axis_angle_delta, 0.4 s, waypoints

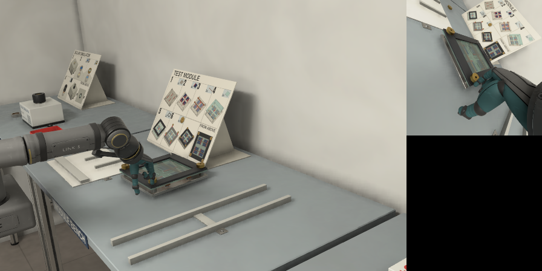R 448 -251 53, 0 0 -100, 87 49 0, 37, tips 13 5 104, 10 73 105, 6 37 62. Base. Camera -25 -1369 565, 49 82 -30, 84 -54 -8

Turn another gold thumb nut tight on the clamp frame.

position: 0.4 2.7 0.0; rotation: 0.14 0.35 0.93 0.7; gripper: 3.6; thumb: 0.0 0.0 0.0; index: 0.4 -0.2 0.1; middle: 0.0 0.0 0.0
